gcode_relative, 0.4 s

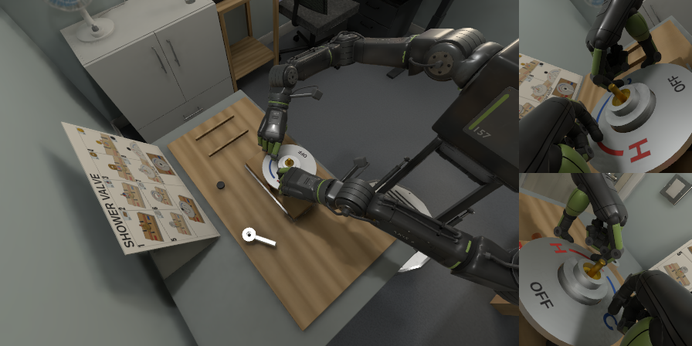R 464 -375 78, 21 17 -96, 74 61 27, 23, tips 17 20 106, 17 72 107, 6 44 74, -10 40 66, -22 39 60. L 501 -258 79, 9 -25 -96, -32 91 -26, 23, tips 17 -20 107, 17 -72 107, 6 -43 74, -10 -40 66, -22 -39 59. Camera 707 -55 720, -22 -41 -88, -81 58 -7

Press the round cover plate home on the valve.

T1 G91 G1 X-9.7 Y-2.6 Z0.2 A-0.1 B0.2 C-7.2 S19.4
T2 G91 G1 X8.5 Y-1.9 Z0.4 A-0.5 B0.4 C-7.7 S19.0
T2 M100 (thumb) -0.4 -1.3 -0.3
